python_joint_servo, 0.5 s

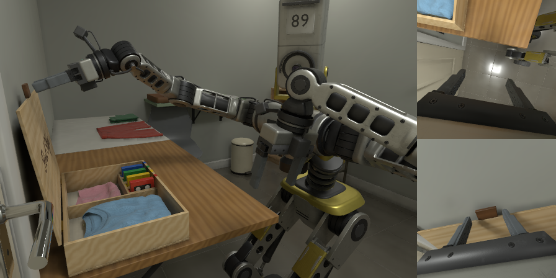R joints 107 11 -75 49 -134 57 43, 742 -101 372, 95 3 -32, 3 -100 0, 68. L joints 103 69 -68 129 -66 100 -26, 319 226 182, 14 -17 -97, -99 1 -14, 90. Torso joints 257. Base. Camera 690 638 423, -44 -86 -27, -89 46 1
right.servo_j([1.860, 0.199, -1.312, 0.861, -2.337, 0.990, 0.751])
right.gripper.move(0.068)
left.servo_j([1.805, 1.210, -1.191, 2.251, -1.158, 1.749, -0.458])
left.gripper.move(0.090)
torso.move(0.257)
base.move(0.000, 0.000, 0.000)

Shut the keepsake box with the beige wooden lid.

right.servo_j([1.858, 0.172, -1.314, 0.804, -2.339, 0.963, 0.735])
